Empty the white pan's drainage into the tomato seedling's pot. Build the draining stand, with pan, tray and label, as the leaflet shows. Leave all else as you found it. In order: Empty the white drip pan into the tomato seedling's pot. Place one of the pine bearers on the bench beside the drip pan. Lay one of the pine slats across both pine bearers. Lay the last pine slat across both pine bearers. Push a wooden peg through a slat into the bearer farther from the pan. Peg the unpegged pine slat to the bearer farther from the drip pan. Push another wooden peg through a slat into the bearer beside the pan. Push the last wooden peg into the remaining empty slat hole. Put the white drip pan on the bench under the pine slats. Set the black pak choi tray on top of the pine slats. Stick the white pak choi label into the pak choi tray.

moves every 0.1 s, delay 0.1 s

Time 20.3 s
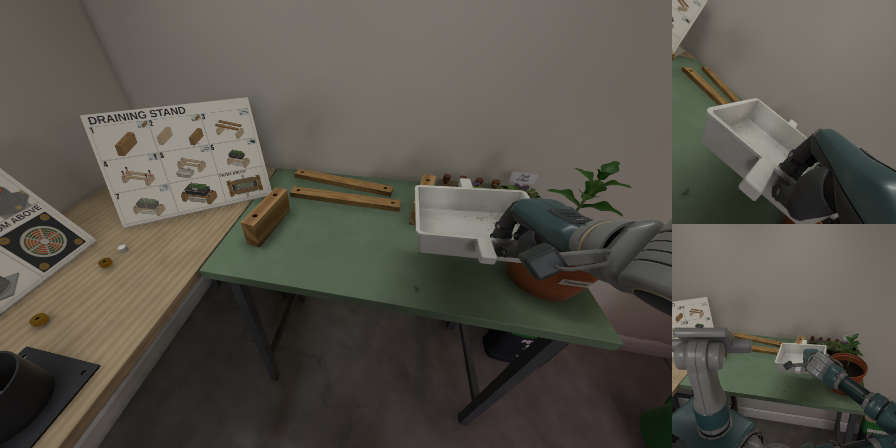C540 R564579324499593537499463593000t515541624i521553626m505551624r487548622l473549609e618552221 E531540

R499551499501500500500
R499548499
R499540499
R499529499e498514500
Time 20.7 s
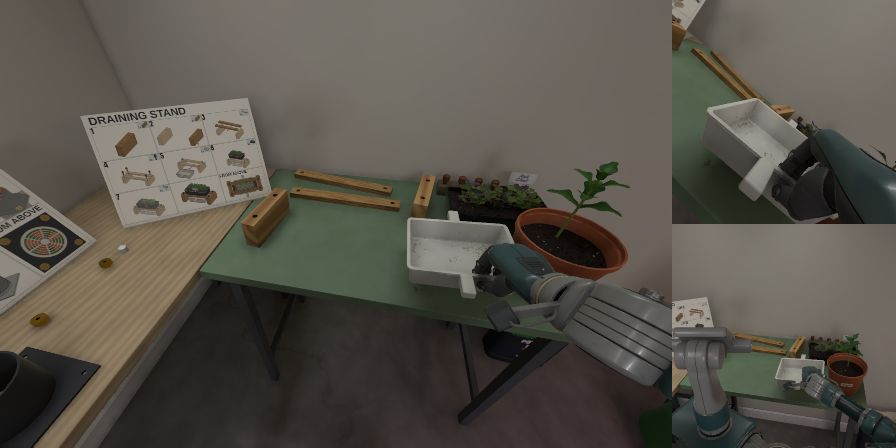C540 R564600324499593537499463593000t515541624i521553626m505551624r487548622l473549609e618564220 E531540

R498516499
Rt500531484i497475486r502495498
hold
hold
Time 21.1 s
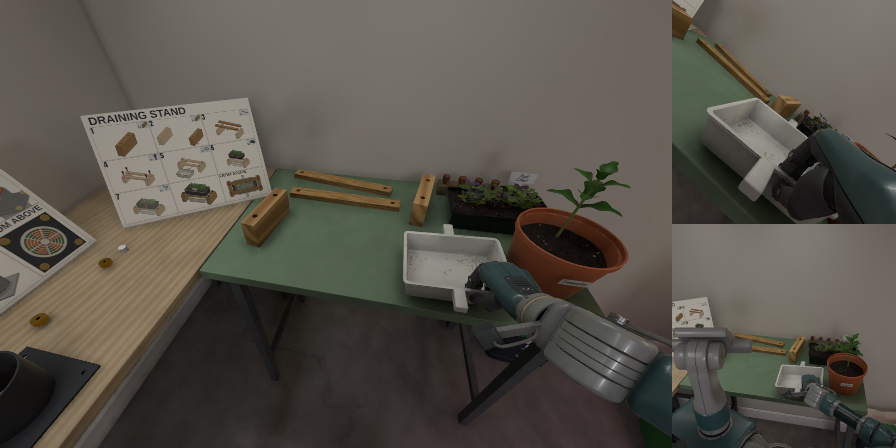C540 R564608324499593538499462593000t515540624i521553626m505551624r487548622l473549609e618567220 E531540

R500500500500500501500
R500501500500500503500i497476487m500493496l500499499
R500502499501500504500
R499503499501500504500
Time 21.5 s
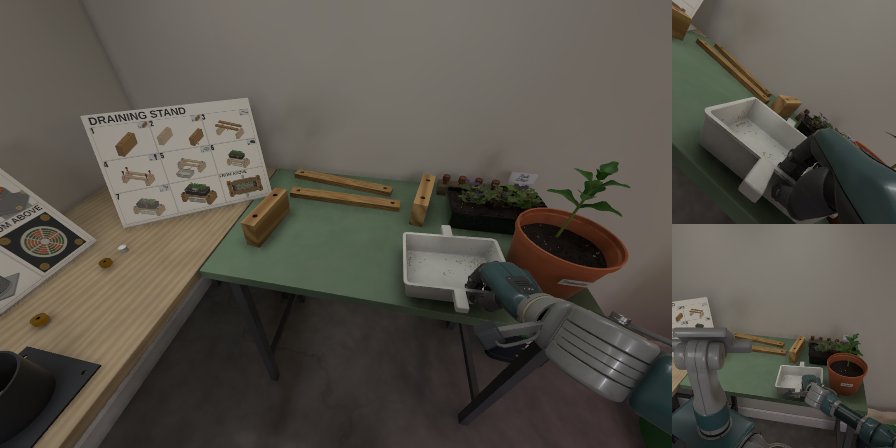C540 R565609324498593537500463593000t515540624i522553626m505551624r488548622l473549609e618567219 E531540

R499506499
R499507500
R499505500
hold
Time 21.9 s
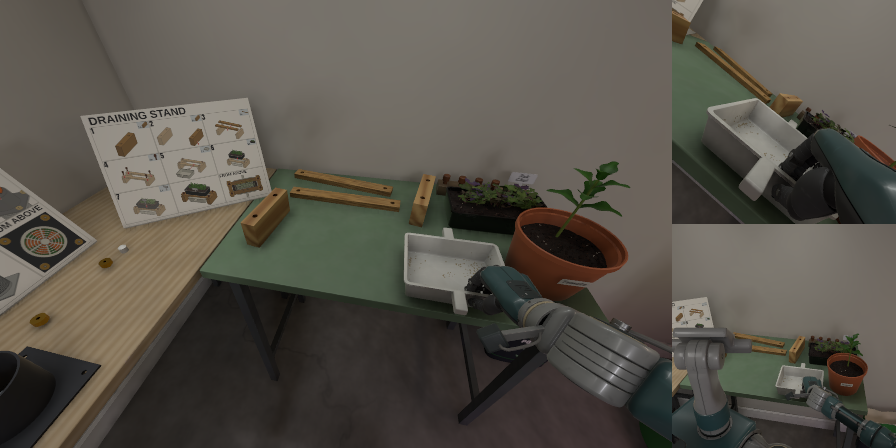C540 R565611324494592538501462593000t515540624i521553626m504551623r488548622l473549608e618569218 E531540

R498500499500500501500
hold
R499500500
Rt499524489i499480491m500495498r500497498l501500500
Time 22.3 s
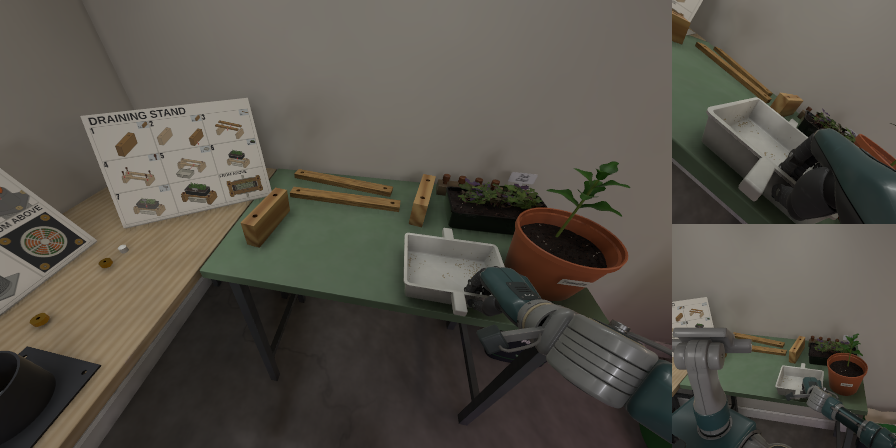C540 R564611324493592538502462593000t515540624i521553626m504551623r488548622l473549608e618570218 E531540

Rt499509497i500493497m500498499r500499499
Rt500499500i501500500m500501500r500501500l500501500
R499499500t500499500i501501500m500501500r500501500
Rt500498500i500501500m500502500r500502500l499502500
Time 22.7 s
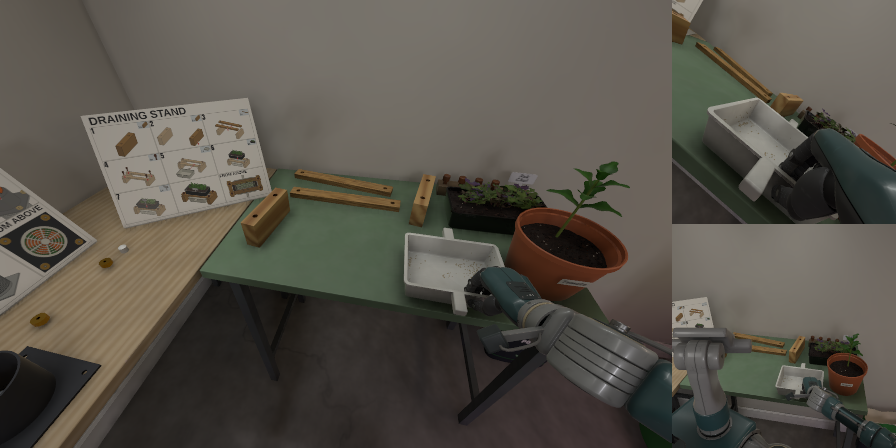C540 R565611324493592538501462593000t515539624i521554626m504552624r488549622l474549608e618570218 E531540

Rt500498500i499502500m500502500r501503500l499503500
Rt500495500i500507500m500506500r501507500l499507500
Rt500488500i500512499m500512501r500513500l499515501
Rt500488500i500512499m500513501r499516500l499514501
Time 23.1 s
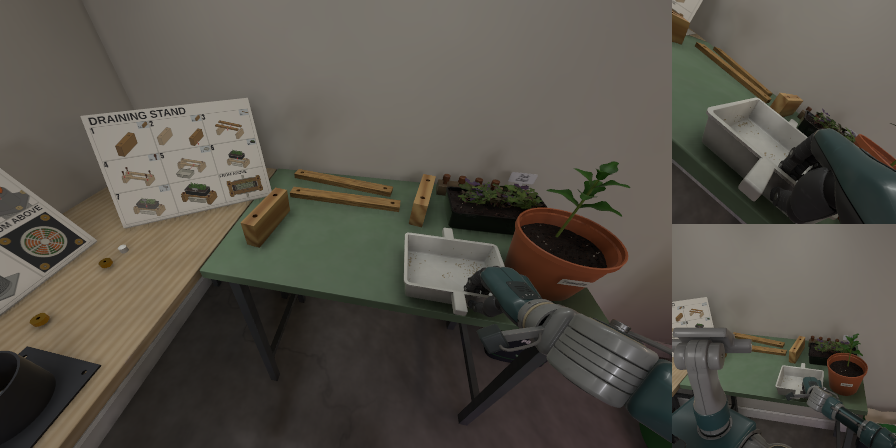C540 R565611324493592538502462593006t515536624i521558626m504555624r489553622l472553608e618570218 E531540

Rm500510501r499511500l500513501
Ri500503500r499507500l501508500
Rt500501500i500499500m500500501r500501500l501503500
R499494500t500496500i500504500m500504500r500506500l501506500
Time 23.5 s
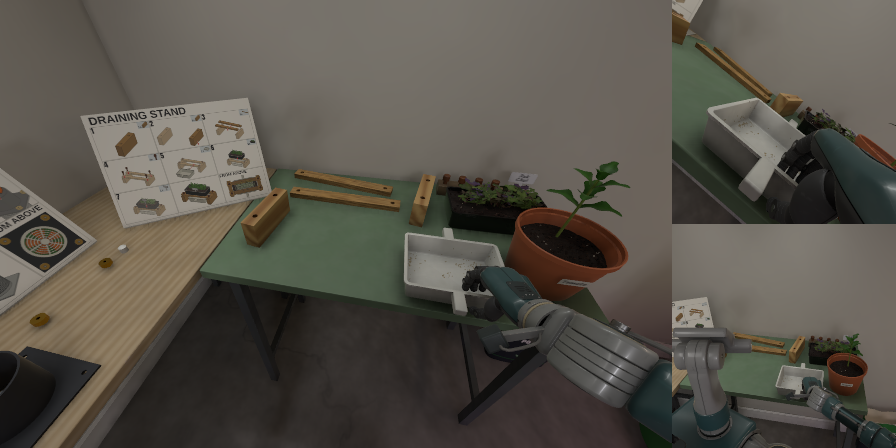C540 R565611324493592538502462593029t515525624i521569625m504569625r488568622l472570609e618570218 E531540

R499485500t500490500i500510500m500510500r500511500l500510500
R501474500500499499500t500488500i500512500m500512500r500512500l500512500
R505466499499498499500
R515461498497494499500m500504500
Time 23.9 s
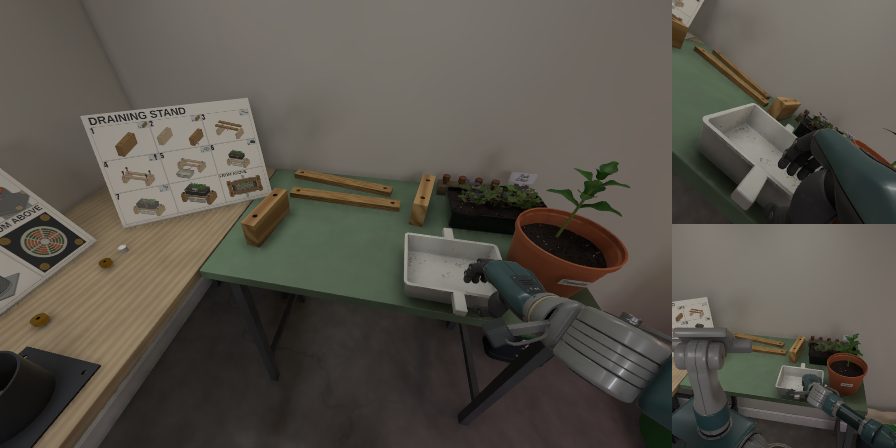C540 R565606324493592538501462593046t515517624i521578625m504577625r488578622l472580610e618567218 E531540

R525460496495490499500
R533461495494487499500
R536462495494486498500e499483486
R537463495494485498500e499492493
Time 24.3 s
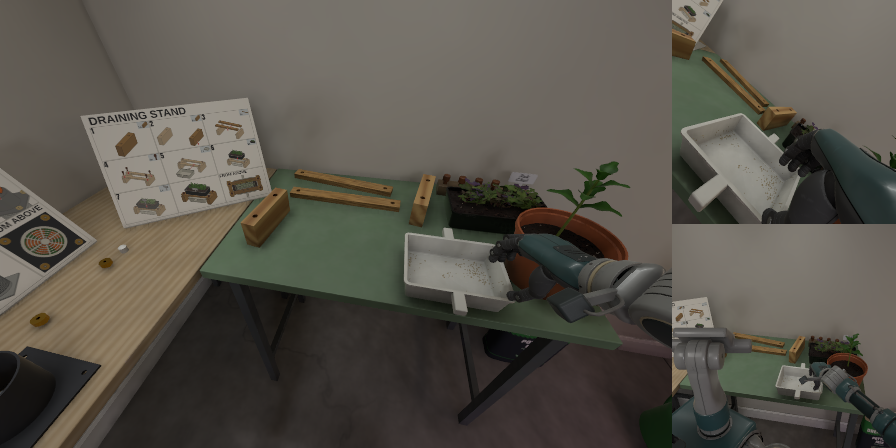C540 R574590323491595531489468594054t515513624i521581625m504581625r488581622l472584609e619555212 E531540

R537463495493483497500
R538461494493483497500
R538461494493482497500
R538462494493482496500
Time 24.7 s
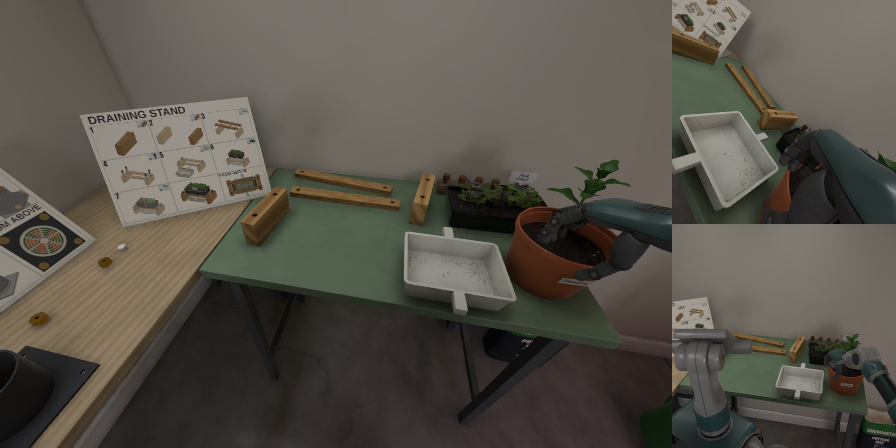C540 R590574320489597520467477592054t515513624i521581625m504581625r488581622l472584609e618551211 E531540

R538462494494482495500
R538461494494483495500
R538461493494483494500
R537463493495484494500e488472537
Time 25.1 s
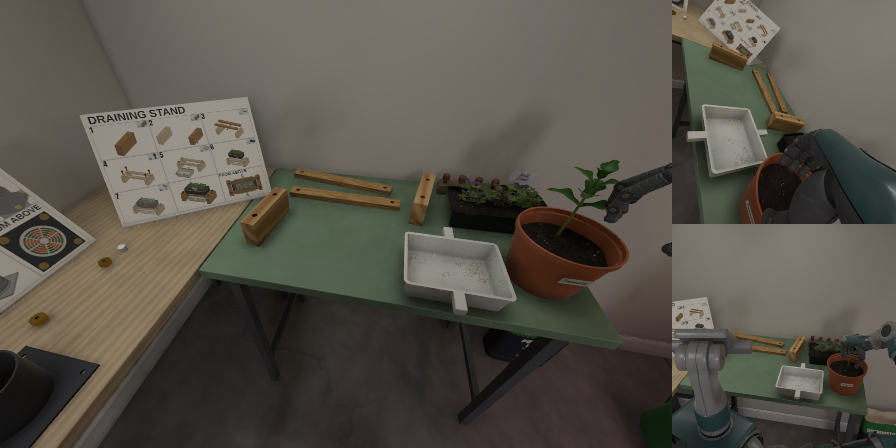C540 R607559318490599510444487582054t515513624i521581625m504581625r488581622l472584609e617546221 E531540

R534465494495484494500e482468538
R531468494496486494500e479467542
R524475496496489495500
R517482496497492496500
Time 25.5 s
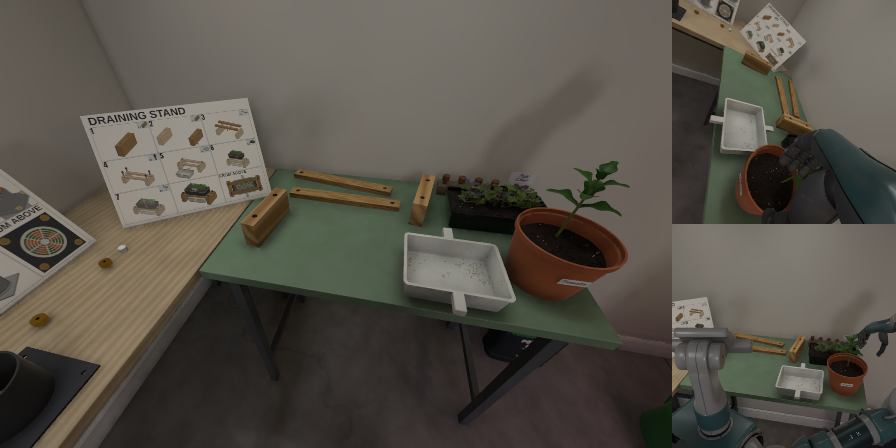C540 R621545315496600503426495567054t515513624i521581625m504581625r488581622l472584609e610534236 E531540

R508491497
R502497498
hold
hold
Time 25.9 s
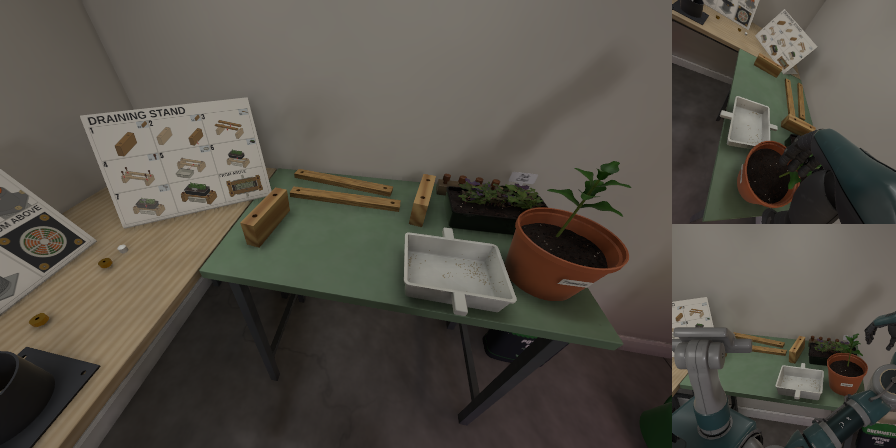C540 R627540314499600500421499562054t515513624i521581625m504581625r488581622l472584609e605528245 E531540

hold
hold
R497500499
R497501499
